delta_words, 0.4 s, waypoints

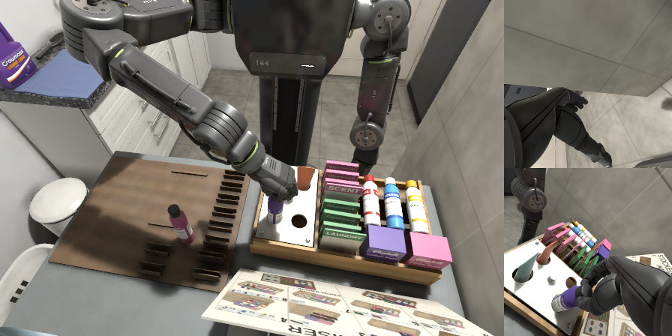R 32 483 319, -1 100 -1, 98 1 -20, 17, tips 12 23 104, 20 52 105, 6 52 105, -9 36 47, -18 35 43. L 395 1037 641, -6 87 49, -100 -3 -7, 81, tips 13 10 103, 18 -89 104, 3 -90 105, -11 -90 102, -24 -88 86. Base. Camera 1428, -3 78 63, 100 4 0

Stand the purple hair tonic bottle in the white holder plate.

R down 15 tipaway 0 close 15t502516495i499493498m499492496r500500500l500500500 L right 0 tipaway 0t500500500 B500500500
